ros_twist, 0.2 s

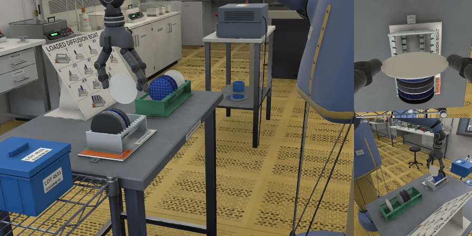R 799 143 175, -1 -1 -100, -88 48 1, 116, tips 0 -57 177, 15 59 179, -15 103 172. Base. Camera 629 1397 505, 0 -94 -34, -100 1 -4

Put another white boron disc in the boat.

twist: {linear: {x: 0.054, y: 0.145, z: -0.165}, angular: {x: 0.00, y: 0.00, z: 0.00}}
gripper: {position: 0.101}
thumb: {thumb_x: 0.000, thumb_y: 0.000, thumb_z: 0.000}
index: {index_x: 0.000, index_y: 0.000, index_z: 0.000}
middle: {middle_x: 0.000, middle_y: 0.000, middle_z: 0.000}
cmd_vel: {linear: {x: 0.000, y: 0.000}, angular: {z: 0.00}}
